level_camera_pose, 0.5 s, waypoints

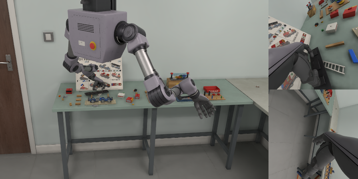R 436 742 1369, 34 76 -55, 57 30 76, 96, tips 15 -12 123, 26 105 124, 5 106 125, -16 106 122, -40 102 103. L -290 902 2103, -3 100 -1, -81 -3 -59, 27, tips 16 -17 108, 23 -75 110, 5 -44 74, -11 -40 66, -27 -38 59. Base. Camera 934, 1 39 92, 100 -2 0
R609686592534576445557530576096t500500500i500500500m500500500r500500500l500500500 L428726776497600499419497441027t500500500i500500500m500500500r500500500l500500500 B500500500

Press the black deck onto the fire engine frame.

L428728776498600499420498441027
